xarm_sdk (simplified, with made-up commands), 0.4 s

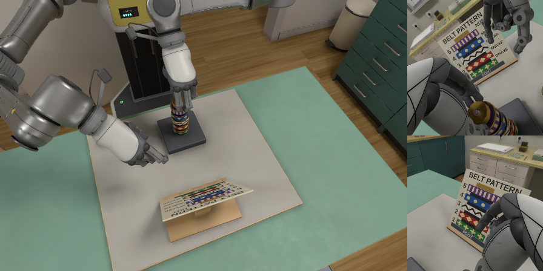R 736 -98 994, -19 48 -85, 94 34 -1, 43, tips 12 10 131, 16 92 132, 7 47 80, -11 43 71. L 621 -2 1000, 0 0 -100, -100 -8 0, 33, tips 14 -24 134, 26 -73 136, 7 -74 136, -11 -43 71. Base. Camera 1077 -111 1561, -49 20 -84, 34 94 3
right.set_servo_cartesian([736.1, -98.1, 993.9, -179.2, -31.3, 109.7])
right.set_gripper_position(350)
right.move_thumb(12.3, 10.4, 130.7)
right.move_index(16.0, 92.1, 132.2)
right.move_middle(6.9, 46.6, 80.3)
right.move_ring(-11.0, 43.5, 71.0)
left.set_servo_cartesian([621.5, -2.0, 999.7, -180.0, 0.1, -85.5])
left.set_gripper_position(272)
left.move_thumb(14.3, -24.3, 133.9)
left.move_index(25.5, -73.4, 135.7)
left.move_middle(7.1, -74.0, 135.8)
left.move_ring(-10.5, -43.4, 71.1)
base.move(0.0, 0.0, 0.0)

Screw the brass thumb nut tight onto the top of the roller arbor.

right.set_servo_cartesian([735.9, -98.2, 994.1, -179.2, -31.3, 109.7])
right.set_gripper_position(353)
right.move_thumb(11.8, 10.4, 130.7)
right.move_index(16.1, 92.3, 132.1)
right.move_middle(6.9, 46.6, 80.4)
right.move_ring(-10.9, 43.5, 71.1)
left.set_servo_cartesian([620.6, -2.0, 999.0, -180.1, 0.3, -105.9])
left.set_gripper_position(117)
left.move_thumb(17.4, -54.4, 124.4)
left.move_index(23.9, -57.6, 131.0)
left.move_middle(6.5, -58.4, 129.6)
left.move_ring(-10.5, -43.4, 68.1)
base.move(0.1, 0.2, 0.0)
